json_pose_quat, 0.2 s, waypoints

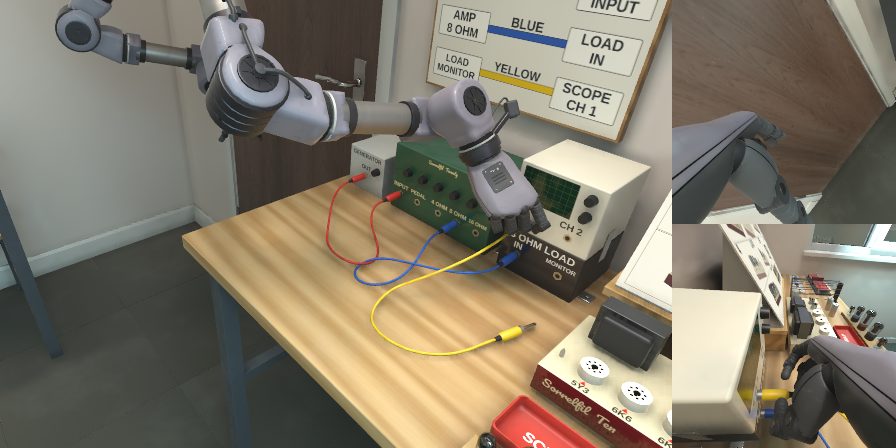R 429 -624 123, 47 10 -88, -7 -99 -16, 13, tips 15 27 109, 23 66 109, 5 43 74, -11 40 67, -27 38 60. L 195 245 -25, -12 32 -94, -99 -11 9, 96, tips 15 12 123, 26 -105 124, 5 -106 125, -16 -106 122, -40 -102 103. Base. Camera -149 -1100 542, 38 75 -54, 90 -43 3
{"right": {"position": [0.429, -0.624, 0.123], "rotation": [0.067, -0.967, 0.053, -0.240], "gripper": 0.013, "thumb": [0.015, 0.027, 0.109], "index": [0.023, 0.066, 0.109], "middle": [0.005, 0.043, 0.074], "ring": [-0.011, 0.040, 0.067], "little": [-0.027, 0.038, 0.060]}, "left": {"position": [0.195, 0.245, -0.025], "rotation": [0.078, -0.728, 0.663, 0.153], "gripper": 0.096, "thumb": [0.015, 0.012, 0.123], "index": [0.026, -0.105, 0.124], "middle": [0.005, -0.106, 0.125], "ring": [-0.016, -0.106, 0.122], "little": [-0.040, -0.102, 0.103]}, "base": [0.000, 0.000, 0.000]}

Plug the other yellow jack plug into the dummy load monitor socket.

{"right": {"position": [0.401, -0.643, 0.142], "rotation": [0.063, -0.967, 0.073, -0.236], "index": [0.022, 0.066, 0.109], "middle": [0.005, 0.044, 0.074], "ring": [-0.012, 0.040, 0.066], "little": [-0.027, 0.037, 0.059]}, "left": {"position": [0.194, 0.245, -0.025]}}
